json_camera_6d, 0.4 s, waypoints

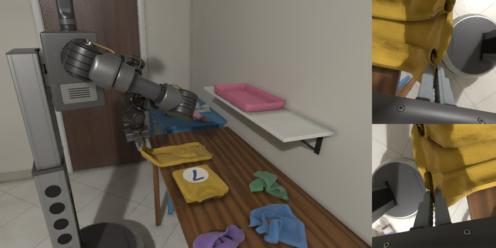R -234 119 1226, -1 76 64, 95 -19 23, 5. L -274 71 1342, 16 98 13, -95 19 -23, 5. Base. Camera 699, 1 -93 -38
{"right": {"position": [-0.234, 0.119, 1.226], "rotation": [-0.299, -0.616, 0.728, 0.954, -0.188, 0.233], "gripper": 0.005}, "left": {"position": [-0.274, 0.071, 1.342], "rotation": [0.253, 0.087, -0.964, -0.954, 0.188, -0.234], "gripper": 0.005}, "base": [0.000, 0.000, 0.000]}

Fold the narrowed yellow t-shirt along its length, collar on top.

{"right": {"position": [-0.195, 0.095, 1.225], "rotation": [-0.316, -0.614, 0.724, 0.948, -0.228, 0.220], "gripper": 0.004}, "left": {"position": [-0.236, 0.047, 1.340], "rotation": [0.240, 0.090, -0.966, -0.951, 0.220, -0.216], "gripper": 0.003}, "base": [0.000, 0.000, -0.001]}
